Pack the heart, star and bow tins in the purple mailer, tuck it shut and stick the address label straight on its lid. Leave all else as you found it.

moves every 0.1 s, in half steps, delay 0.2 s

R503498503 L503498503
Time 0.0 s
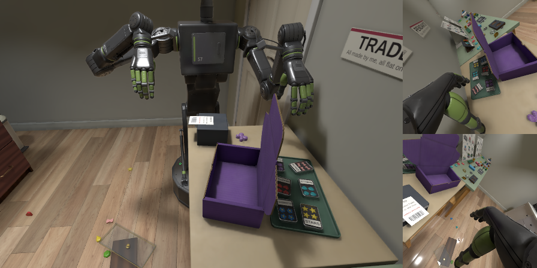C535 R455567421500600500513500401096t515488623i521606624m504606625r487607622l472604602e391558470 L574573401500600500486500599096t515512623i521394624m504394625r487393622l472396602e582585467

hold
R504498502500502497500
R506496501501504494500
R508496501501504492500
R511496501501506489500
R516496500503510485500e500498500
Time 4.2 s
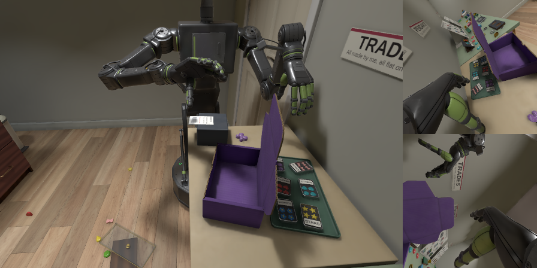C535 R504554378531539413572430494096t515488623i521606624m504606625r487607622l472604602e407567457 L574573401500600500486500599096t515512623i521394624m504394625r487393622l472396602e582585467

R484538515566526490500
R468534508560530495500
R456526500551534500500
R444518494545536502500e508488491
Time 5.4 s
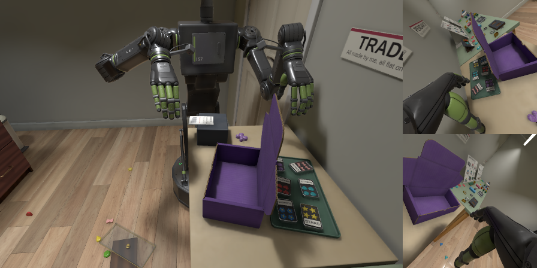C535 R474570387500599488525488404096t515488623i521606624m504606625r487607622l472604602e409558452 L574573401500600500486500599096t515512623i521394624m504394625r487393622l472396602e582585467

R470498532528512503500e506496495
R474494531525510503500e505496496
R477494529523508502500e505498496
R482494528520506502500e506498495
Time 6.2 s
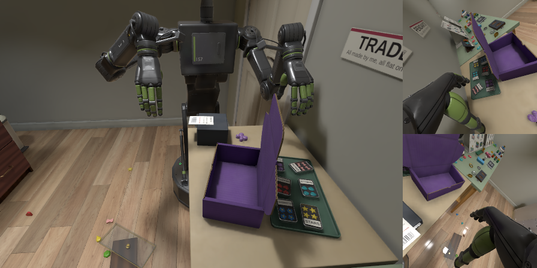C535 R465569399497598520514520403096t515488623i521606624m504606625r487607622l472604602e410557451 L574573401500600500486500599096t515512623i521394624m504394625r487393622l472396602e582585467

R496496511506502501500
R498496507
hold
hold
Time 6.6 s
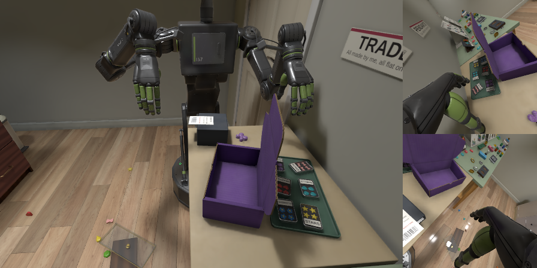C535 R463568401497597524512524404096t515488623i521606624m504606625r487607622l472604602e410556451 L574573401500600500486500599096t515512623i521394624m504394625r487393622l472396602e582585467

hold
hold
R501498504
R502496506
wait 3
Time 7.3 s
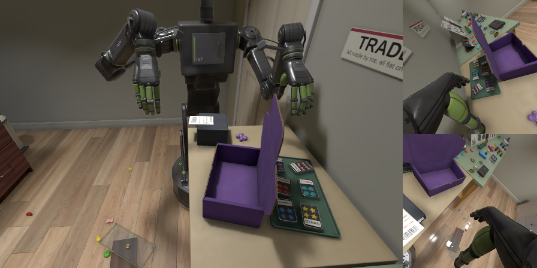C535 R463568401497597524512524404096t515488623i521606624m504606625r487607622l472604602e410556451 L574573401500600500486500599096t515512623i521394624m504394625r487393622l472396602e582585467

hold
Li499500500m500513500r500505501
Li496500500m500539491r500528499l501515506
Li495500500m501556468r501560478l505546502
Li496500500m502546454r502558452l507563477
Lm502522460r504533448l506546454
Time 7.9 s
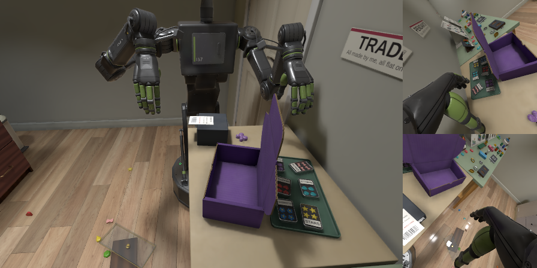C535 R463568401497597524512524404096t515488623i521606624m504606625r487607622l472604602e410556451 L574573401500600500486500599088t515512623i519395624m504422621r487413622l473405607e582585467

Lr502507467l504518458
Ll500500480
Lr500500498l500499494
Rt500509501i500491501m500490500r500491500l500493504 L500500497t500491501i499510501r500500499l500500497
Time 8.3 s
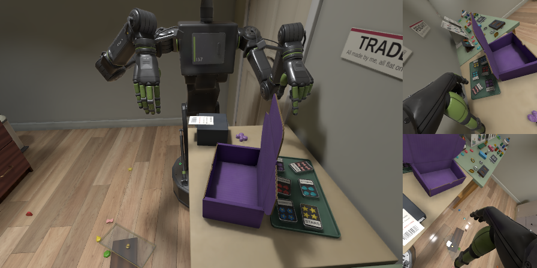C535 R463568401497597524512524404096t515488623i521606624m504606625r487607622l472604602e410556451 L574573401500600500486500599072t515512623i516395624m506456575r490460568l479462564e582585467

Rt500512501i500488501m500488500r500488500l500491505 L499506483500504500500t500489501e514492501
Rt500513501i500487501m500488500r500488500l501491504 L497514461500508500500t500492501e528482500
Rt500512500i500489500m500488500r500488500l501490504 L498522437500512500500i500504501e528474493
Rt500512500i500489500m500488500r500488500l500492503 L497530417498516501500t500499500i500501500e510472484
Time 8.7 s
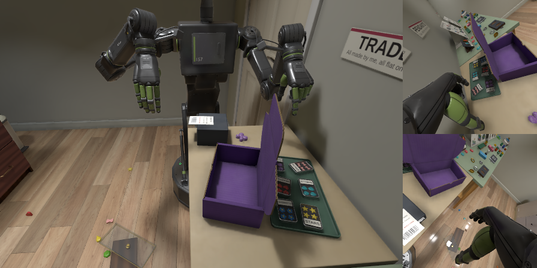C535 R463568401497597524512524404083t515498624i521595625m504596625r488597622l472597606e410556451 L573574398501600501488499599058t515503624i515404625m506456574r490460566l478461560e585583467

Rt500512500i500490500m500488500r500488500l500484502 L494536404498520501500e504462479
Rt500512500i500489500m500488500r500488500l500488500 L495534399497520500500i500499500e496450473
Rt500510500i500489500m500489500r500489500l500491499 L500532402496518501500
Rt500506499i500496499m500498499r500495500l500498499 L499532416497516503500
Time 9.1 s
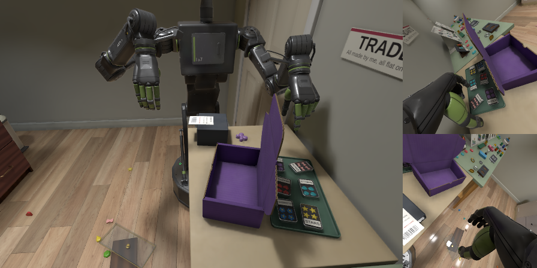C535 R463568401497597524512524404051t515514625i521580626m504580625r488580622l473579610e410556451 L571582376501600501503499600055t515501624i515406625m506456574r490460566l478461560e586574462

Rt500499500i500497500m500498500r500498500l500498500 L495524434497512500500
Rt500501500i500498500m500499500r500498500l500498500 L494514458497508500500
Rt501515497i500490498m500494499 L496504483
Rt500502500i500498500m500499500r500499500 L500498497497502500500
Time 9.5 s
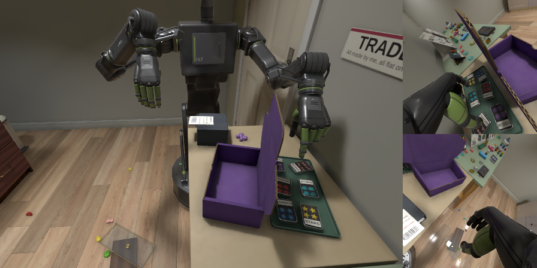C535 R464568401497597524512524404041t515518624i521574625m504575625r488575622l472576609e410556451 L571588362500600501512499599055t515501624i515405625m506456574r490460566l478461560e580564456

Rt501513498i500494499m500496500
Rt499494502i500504501m500501501
L501498504
hold
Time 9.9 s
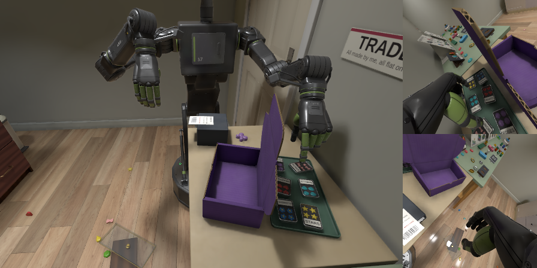C535 R463568401497597524512524404026t516529623i521568625m504571625r488573622l472575609e410556451 L571588361500600500513500599055t515501624i515405625m506456574r490460566l478461560e580564456

Rt500497500
hold
hold
L502496506
hold
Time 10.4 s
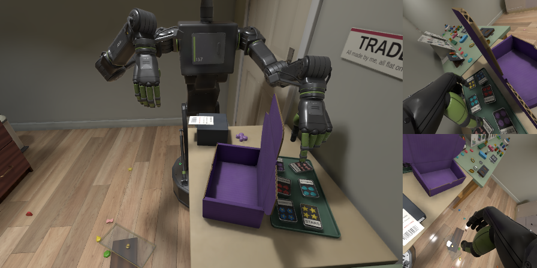C535 R463568401497597524512524404036t515521624i521572625m504572625r488573622l472575609e410556451 L571588361500600500513500599055t515501624i515405625m506456574r490460566l478461560e580564456

L501496504
hold
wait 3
Le482502497
Le473504496
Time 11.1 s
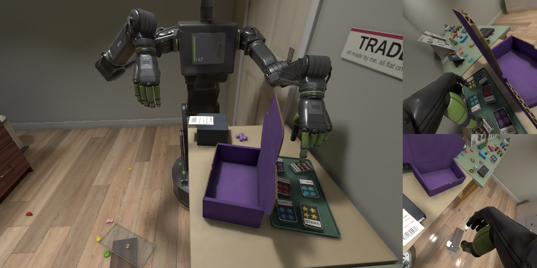C535 R463568401497597524512524404036t515521624i521572625m504572625r488573622l472575609e410556451 L571588361500600500513500599055t515501624i515405625m506456574r490460566l478461560e580564456

Le473504496
hold
hold
hold
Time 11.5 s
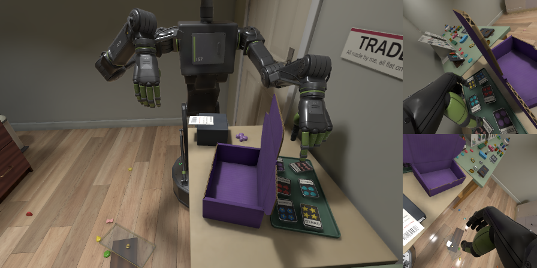C535 R463568401497597524512524404036t515521624i521572625m504572625r488573622l472575609e410556451 L571588361500600500513500599055t515501624i515405625m506456574r490460566l478461560e576566456

L504498505
L509498508 B501499498
L517498515500498500500 B503498496
L524498519500496500500 B504497493
L532498523500494500500 B506496490
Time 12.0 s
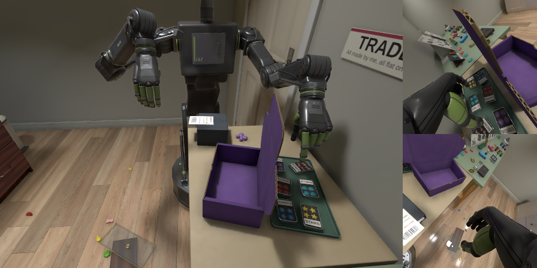C535 R462568401497597524512524404036t515521624i521572625m504572625r488573622l472575609e409556451 L571588362500600500513500599055t515501624i515405625m506456574r490460566l478461560e576567455

L540498530500494500500 B507495487
L546496537500494500500 B509494484
L553498542500494500500 B510493482
L559498544500492500500 B511492481
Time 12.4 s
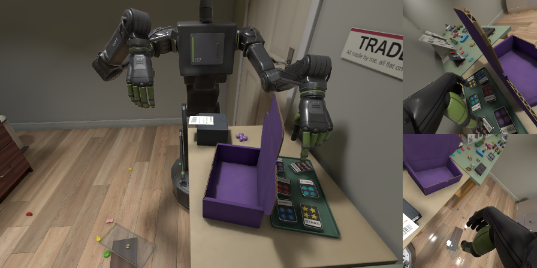C535 R457568399498597524509524403036t515521624i521572625m504572625r488573622l472575609e405556451 L572588362500600500512500599055t515501624i515405625m506456574r490460566l478461560e577573453

L562500548501492502500 B512491480
L564498551501492502500 B512491478
L569498553500492500500 B513491477
L569498553500490500500 B513491477
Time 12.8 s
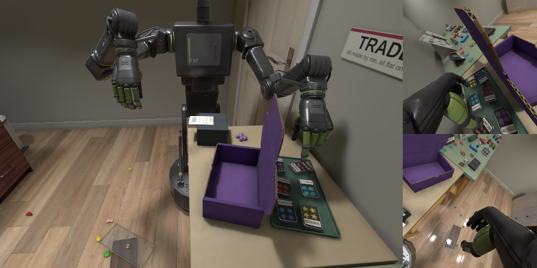C535 R446568397499597524503524403036t515521624i521572625m504572625r488573622l472575609e397556452 L572588362500600500512500599055t515501624i515405625m506456574r490460566l478461560e577580449

L569498553502490499500 B513491478
L567498551502492499500 B512491478
L563498549500492500500 B512491479
L559498547500492500500e526516525 B511492480
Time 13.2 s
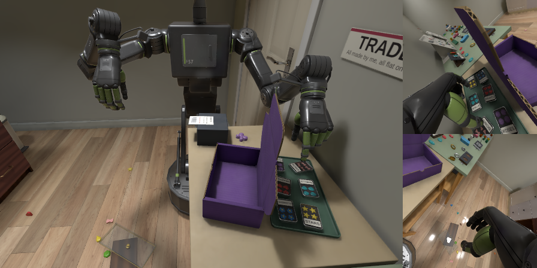C535 R434568396501597524496524403036t515521624i521572625m504572625r488573622l472575609e388556454 L572588362500600500512500599055t515501624i515405625m506456574r490460566l478461560e578585445

L554498541501492502500 B510493481
L550498536501494502500 B509493483
L542498533502496499500 B508494486
L534498526502496499500 B507496489
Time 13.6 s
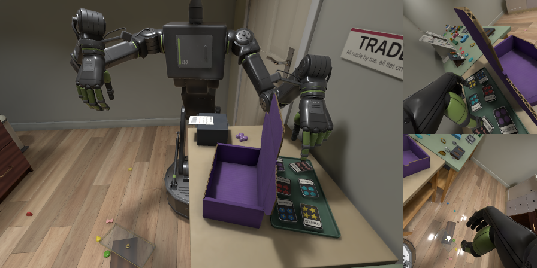C535 R422568395503597524490524403036t515521624i521572625m504572625r488573622l472575609e381556456 L572588362499600500513501599055t515501624i515405625m506456574r490460566l478461560e576589442

L526498520500496500500 B505497491
L520498515 B503497494
L509498511
L502498506
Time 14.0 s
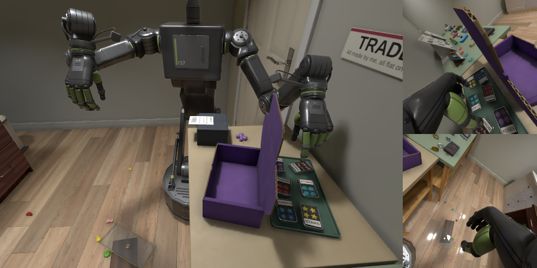C535 R417568395503597524487524404036t515521624i521572625m504572625r488573622l472575609e378556457 L572588361500600500513500599055t515501624i515405625m506456574r490460566l478461560e575590440

hold
hold
hold
hold
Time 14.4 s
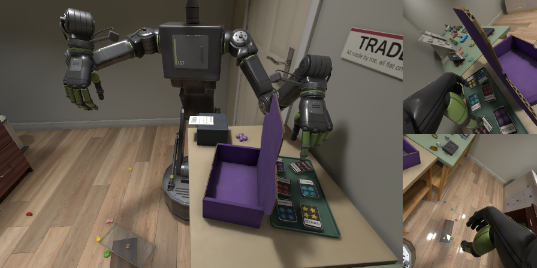C535 R416568395503597524487524404036t515521624i521572625m504572625r488573622l472575609e378556457 L572588362500600500513500599055t515501624i515405625m506456574r490460566l478461560e575590440

hold
hold
L498498501
L496506498501504502500
L491514495501510504500
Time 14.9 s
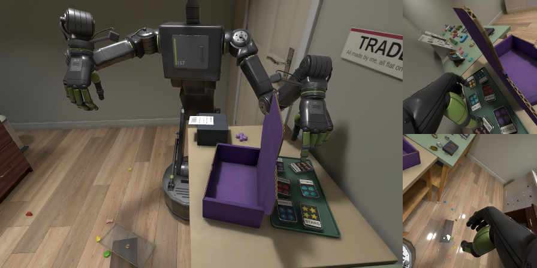C535 R416568395503597524487524404036t515521624i521572625m504572625r488573622l472575609e378556457 L572588362500600500513500599055t515501624i515405625m506456574r490460566l478461560e575590440

L484522490501520507500
L480526488500528510500
L477532488502532512500
L477536485503534513500
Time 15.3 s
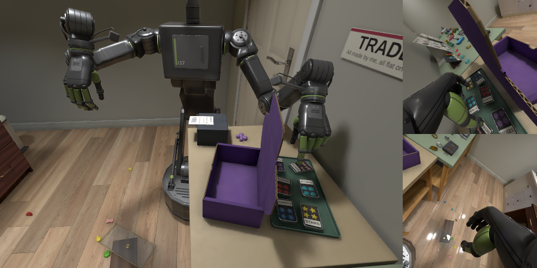C535 R416568395503597524487524404036t515521624i521572625m504572625r488573622l472575609e378556457 L568593360495600501527500596055t515501624i515405625m506456574r490460566l478461560e575590440

L481542477503534513500
L489544470503530510500
L499540473504522507500
L503526482504514505500
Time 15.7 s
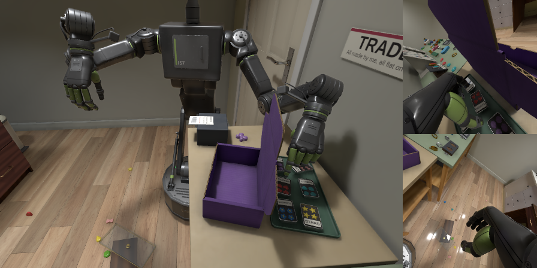C535 R416568395503597524487524404036t515521624i521572625m504572625r488573622l472575609e378556457 L564601355488599506547501588055t515501624i515405625m506456574r490460566l478461560e573587437

L504512492
hold
hold
hold
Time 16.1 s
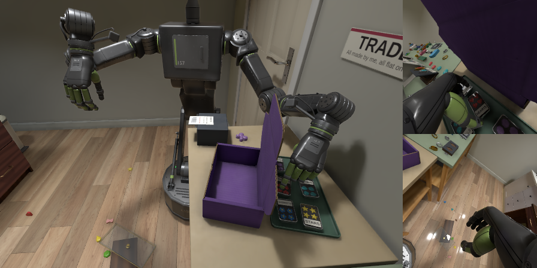C535 R416568395503597524487524404036t515521624i521572625m504572625r488573622l472575609e378556457 L565606352485598510555500584055t515501624i515405625m506456574r490460566l478461560e573584434

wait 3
L498498501
hold
hold
L498496501
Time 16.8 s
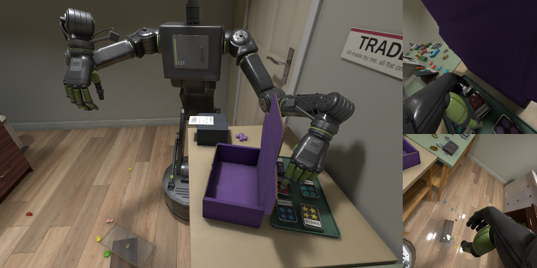C535 R416568395503597524487524404036t515521624i521572625m504572625r488573622l472575609e378556457 L565606352485598510555500584055t515501624i515405625m506456574r490460566l478461560e573584434

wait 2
L500506503
L500516503
L501528504
L501534504
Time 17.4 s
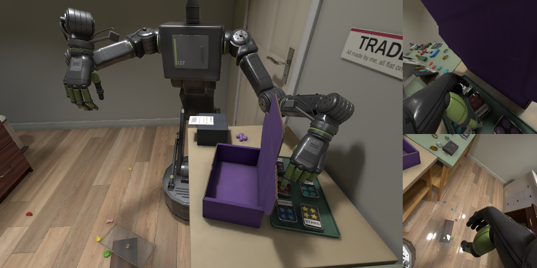C535 R416568395503597524487524404036t515521624i521572625m504572625r488573622l472575609e378556457 L564608352485598510555500584055t515501624i515405625m506456574r490460566l478461560e573585435

L501534502
L500532503
L500526503
L500522503
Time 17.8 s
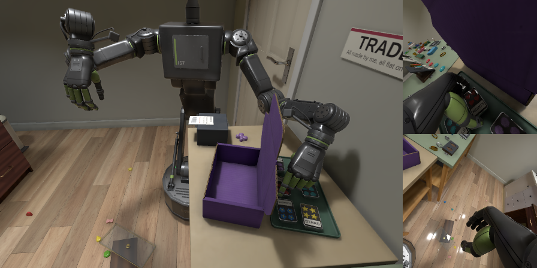C535 R416568395503597524487524404036t515521624i521572625m504572625r488573622l472575609e378556457 L565617352485598510555500584055t515501624i515405626m506456574r490460566l478461560e572587436

L500514503
L500516503
L500516503
Lt499498501
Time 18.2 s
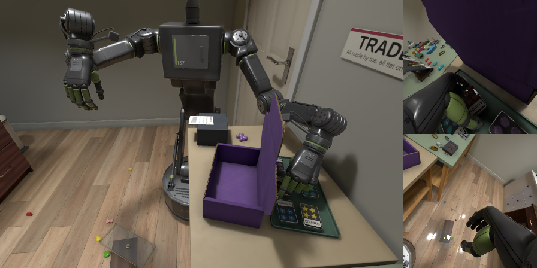C535 R416568396503597524487524404036t515521624i521572625m504572625r488573622l472575609e378556457 L565618351486599510555500584057t515503624i515405626m506456574r490460566l478461560e572587436

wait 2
L501512504t499494500i500504500
L502510506t499495500
L502506506i500505500
L501500504t499494500i500506500
